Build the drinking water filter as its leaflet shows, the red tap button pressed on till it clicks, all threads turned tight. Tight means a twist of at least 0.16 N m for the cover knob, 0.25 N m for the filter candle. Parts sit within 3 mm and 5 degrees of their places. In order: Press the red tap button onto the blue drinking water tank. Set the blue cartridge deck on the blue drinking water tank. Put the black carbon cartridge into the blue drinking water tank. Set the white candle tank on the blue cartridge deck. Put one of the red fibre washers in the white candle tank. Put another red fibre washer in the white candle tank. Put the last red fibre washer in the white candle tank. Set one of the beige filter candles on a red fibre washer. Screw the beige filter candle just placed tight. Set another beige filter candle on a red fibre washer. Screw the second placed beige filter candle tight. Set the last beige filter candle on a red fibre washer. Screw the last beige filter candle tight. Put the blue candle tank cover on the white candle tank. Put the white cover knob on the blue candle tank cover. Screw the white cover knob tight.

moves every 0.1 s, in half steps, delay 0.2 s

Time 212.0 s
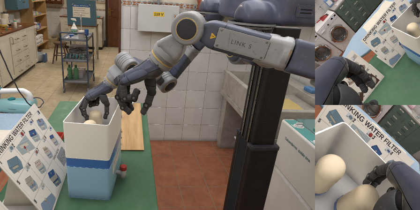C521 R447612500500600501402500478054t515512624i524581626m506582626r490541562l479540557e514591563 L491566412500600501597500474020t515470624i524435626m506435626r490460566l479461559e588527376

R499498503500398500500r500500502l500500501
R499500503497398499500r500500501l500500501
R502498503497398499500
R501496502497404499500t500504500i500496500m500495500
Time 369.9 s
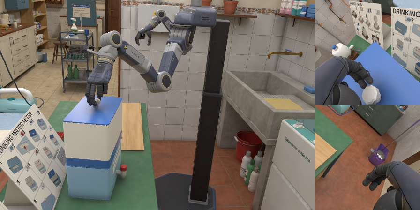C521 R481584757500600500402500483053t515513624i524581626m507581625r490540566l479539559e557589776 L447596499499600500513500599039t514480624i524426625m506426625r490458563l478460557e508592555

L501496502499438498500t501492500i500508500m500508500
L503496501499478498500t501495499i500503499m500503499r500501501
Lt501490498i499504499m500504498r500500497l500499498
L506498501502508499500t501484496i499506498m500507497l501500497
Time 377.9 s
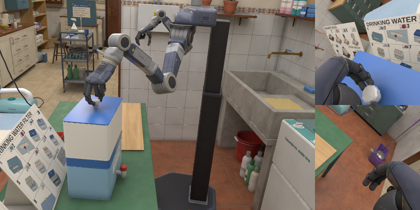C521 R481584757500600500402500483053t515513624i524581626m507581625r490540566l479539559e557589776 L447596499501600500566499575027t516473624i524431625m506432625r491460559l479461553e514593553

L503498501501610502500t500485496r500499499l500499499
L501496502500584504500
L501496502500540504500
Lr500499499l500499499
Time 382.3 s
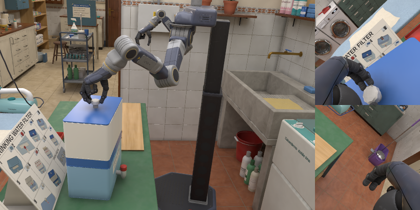C521 R481584757500600500402500483053t515513624i524581626m507581625r490540566l479539559e557589776 L447596499499600500600501496029t515475624i524430625m506431625r490458556l478458551e516582546

L504500502500414500500e515546524
L503498501500398500500t500503500i499500500m500498500r500501502l500501501
L501498502500396500500i500500501r500503503l500502505
L499498503500394500500t501503500r500501506l500501504
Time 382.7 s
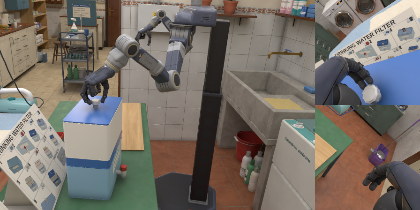C521 R481584757500600500401500483053t515513624i524581626m507581625r490540566l479539559e557589776 L448596499500600500591500541034t514477624i523427625m506428625r490458556l478459551e518589549

L501498502501394497500i501499500m501499500r500500504l500501503
L500498500501396497500t500501501r500500503l501502503e450484507
L502500499499394498500r500500502l501501503
L503498501499394498500r500500502
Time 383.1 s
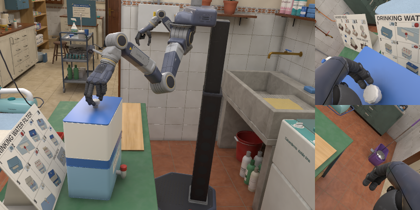C521 R481584757500600500401500483053t515513624i524581626m507581625r490540566l479539559e557589776 L448596500500600501543500590038t515479624i524427626m506427625r490460562l478460555e512593554

L501498502499402498500t500496500i500504500m500503500r500500503l500499502
L501498502499438498500t500494499i500510500m500510500
L503498501502476499500t500494500i500507501
L504498500502496499500t500499500i500505500m500504500
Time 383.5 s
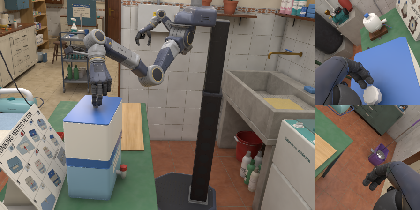C521 R481584757500600500402500483053t515513624i524581626m507581625r490540566l479539559e557589776 L447596499499600500462500593035t515478625i524429625m507428625r490460565l479461559e499585556

L504498502500510500500t501496499i499501499m500500499
L504500502500548500500t501489497i499504498m499503498r500500498l501500499e537524491
L503500501500586500500t501483496i499507498m499506498r500500497l501500497
L503498501500604500500t500483496i499509498m500507498r500500497
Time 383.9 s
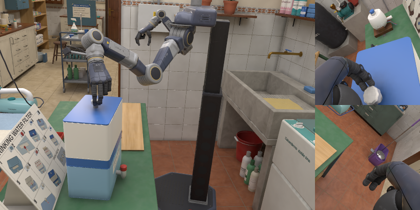C521 R481584757500600500401500483053t515513624i524581626m507581625r490540566l479539559e557589776 L447596499500600500465500594029t516476624i524432626m507433625r490460566l478461559e497584556

L504498502500608500500m500507498r500500497l501500497
L503498501501610502500i498510497m500508497r500500497e557518490
L503498501501610502500r500500497l500500498
L503498501499608503500r500500497l500500498
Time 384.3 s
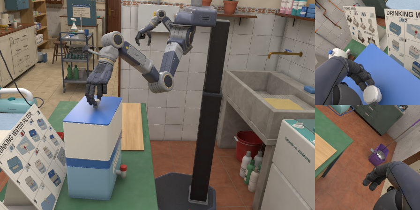C521 R481584757500600500402500483053t515513624i524581626m507581625r490540566l479539559e557589776 L447596499501600500540499591027t516474624i524432625m506433625r490460562l479461556e510592554

L503498501499608503500
L504498502501608502500i499510498r500499498l500499498
L504498502501602502500
L501496502502564503500
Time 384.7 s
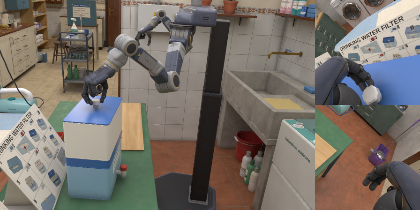C521 R481584757500600500402500483053t515513624i524581626m507581625r490540566l479539559e557589776 L447596499501600500594499533026t515474624i523433625m506433625r490460559l479461553e517590550

L501496502501522502500t500484496r499499499l500499499
hold
hold
Lm500507498r500499499l500499499
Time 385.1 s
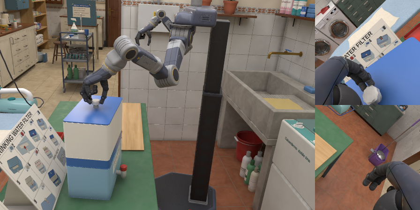C521 R481584757500600500402500483053t515513624i524581626m507581625r490540566l479539559e557589776 L447596499500600500600500495027t515475624i524433626m506433625r490459557l478459552e516582546

Lt500488497i499507498m500506498
L504498502t500496499i500502499m500502499l500501500
L504498502500498500500t500501500i500499500m500499500r500501501l500501501
L504498502500494500500t500502500i500498500m500498500
L504498502500484500500t500503500i500497500m500497500
L503498501500450500500t500504500i500496500m500496500e516530514
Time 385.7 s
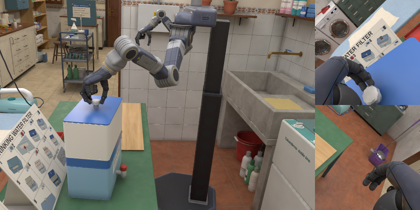C521 R481584757500600500402500483053t515513624i524581626m507581625r490540566l479539559e557589776 L447596499500600500600500496029t515476624i524432625m506432625r490458556l478459551e516582546

L503498501500414500500i500495500m500496500r500500502l500500502
L502498503500400500500i500497500m500497500r500499504l501501503
L500498504500396500500r500500504
L499498503500394500500l501502503
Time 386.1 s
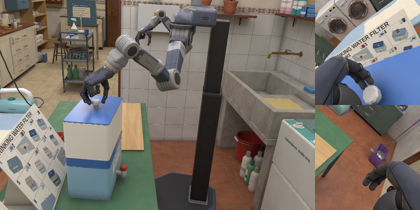C521 R481584757500600500402500483053t515513624i524581626m507581625r490540566l479539559e557589776 L448596499500600500595500532037t515480624i524427626m506428625r490459558l478459552e518588549

L501500502499394498500r500500502l501502503
L502500499499396498500r500500502e452486506
L502498499499396498500r500500502l500500502
L503496501501394497500r500500502
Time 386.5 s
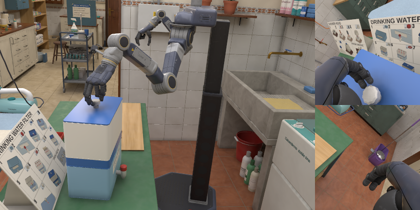C521 R481584757500600500402500483053t515513624i524581626m507581625r490540566l479539559e557589776 L447596500499600501543500590039t515481624i524426626m506426625r490459562l479461556e513593554

L501498502502402499500t500496500i500505500m500504500r500501503l500499502
L501498502499438498500t500492500i500508500m500507500
L504498502499476498500t501495499i499503499m500502499r500500501
Lt500498500i500503500m500502500
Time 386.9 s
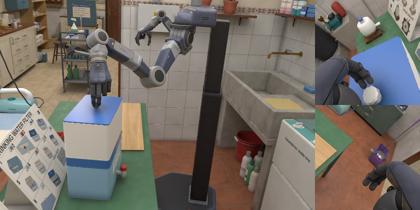C521 R481584757500600500402500483053t515513624i524581626m507581625r490540566l479539559e557589776 L447596499499600500467499595038t515480624i524427626m506427625r490459565l479461559e499585555

L504498500502510499500t501497500i500503500
L503498501500548500500t501490498i499506499m500505499r500500498l500500498e535520492
L501500502500588500500t501483496i499508498m500507498r500500497l501500497
L504500502500604500500t500483495i499509497m500507497r500500497
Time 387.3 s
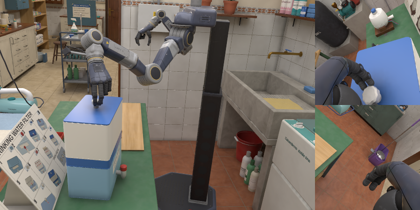C521 R481584757500600500402500483053t515513624i524581626m507581625r490540566l479539559e557589776 L447596499500600500460500592030t515476624i524432626m506431625r490459566l479461559e497584555

L503498501500608500500i499509498m500508498r500500497l501499497
L503498501501608502500r500500497e556516488
L503498501501608502500r500500497l500500498
L503498501499608503500r500500497l500500498
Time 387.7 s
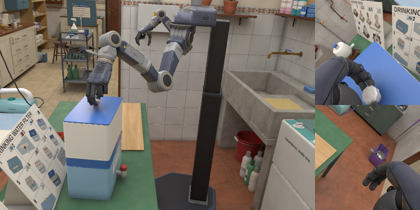C521 R481584757500600500402500483053t515513624i524581626m507581625r490540566l479539559e557589776 L447596500500600500521500598027t516474624i524433625m506432625r490460563l479461557e510592554

L503498501499608503500
L503498501501610502500r500499497l500499498
L503498501501602502500
L503498501501562502500
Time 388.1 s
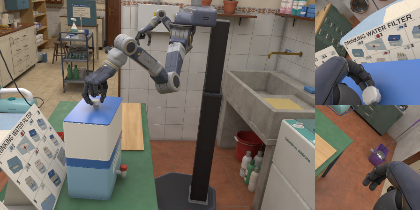C521 R481584757500600500402500483053t515513624i524581626m507581625r490540566l479539559e557589776 L447596500500600500591500542027t516474624i524433625m506433625r490460559l479460553e518590550

L503496501501522502500t499484496r499499499l500499499
hold
hold
Lr500499499
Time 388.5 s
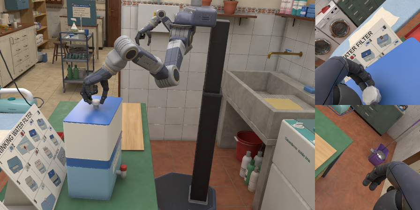C521 R481584757500600500402500483053t515513624i524581626m507581625r490540566l479539559e557589776 L447596499500600500600500495027t516475624i524433625m506433625r490459557l478459552e516582546

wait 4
Lt500492498i500504499m500504499
L503496501500498500500t501500500i500500501m500501500
L503496501500494500500t500501500i500498500m500499500
L504498502500486500500t500502500i500497500m500497500
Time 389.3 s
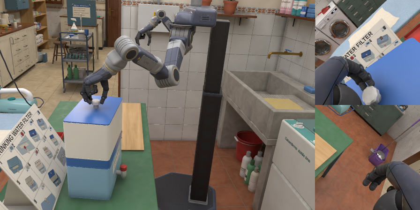C521 R481584757500600500402500483053t515513624i524581626m507581625r490540566l479539559e557589776 L447596499500600501600500495027t515475624i524433626m506432625r490457556l478458551e516582546

L504498502499450498500t500503500i500496500m500496500e516530514
L503498501499412498500t500504500i500495500m500495500r500501502l500501501
L501498502500396500500t500503500m500497500r500503503l500500503
L502498503500394500500t500501500r500502506l500501503
